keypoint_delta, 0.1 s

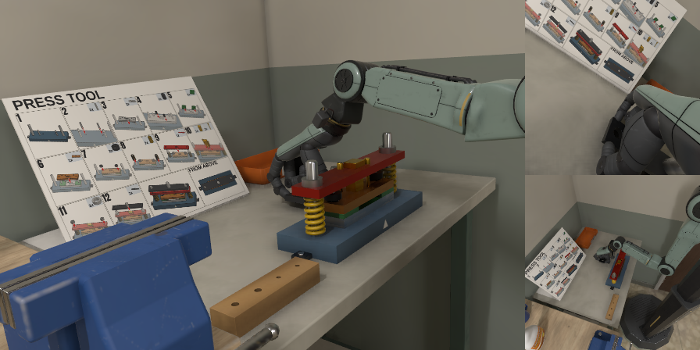R 49 292 931, -5 100 -5, -73 0 68, 26, tips 22 25 130, 22 88 130, 8 53 78, -13 50 70. Base. Camera 306, -2 24 97, 100 8 0

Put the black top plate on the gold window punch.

R502491503485500505507500485t501517494i503484494m500501498r500501498 B500500500
